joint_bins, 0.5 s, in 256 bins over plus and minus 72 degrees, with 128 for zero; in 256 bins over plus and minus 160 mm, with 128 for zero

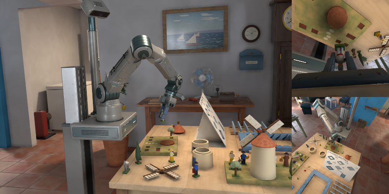R joints -140 -49 -108 127 -49 77 25, 360 48 992, -33 -27 -90, 65 -76 -1, 26. Torso joints 593. Base. Camera 632 -1503 1347, -22 96 -15, 97 22 -4

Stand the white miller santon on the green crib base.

113 128 121 143 139 98 177 2 128 128 128 128
